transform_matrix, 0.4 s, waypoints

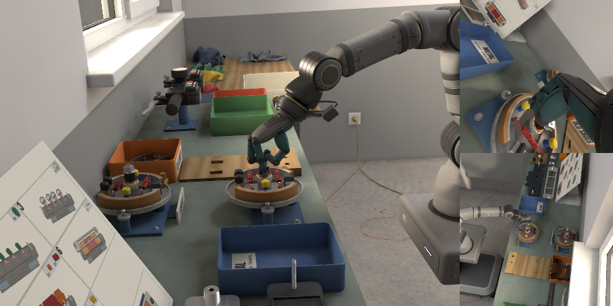R 521 166 97, 6 4 -100, 97 24 6, 0, tips 19 37 68, 14 41 105, 5 37 63. Base. Camera 569 1071 463, 2 -94 -34, -100 0 -5
matrix: -0.245 0.968 0.057 0.521 0.969 0.243 0.038 0.166 0.023 0.065 -0.998 0.097; gripper: 0.000; thumb: 0.019 0.037 0.068; index: 0.014 0.041 0.105; middle: 0.005 0.037 0.063
base: 0.000 0.000 0.000

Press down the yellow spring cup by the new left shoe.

matrix: -0.032 0.991 0.132 0.520 0.999 0.031 0.008 0.166 0.004 0.133 -0.991 0.098; index: 0.015 0.041 0.105; middle: 0.005 0.036 0.064
base: 0.000 -0.001 0.000
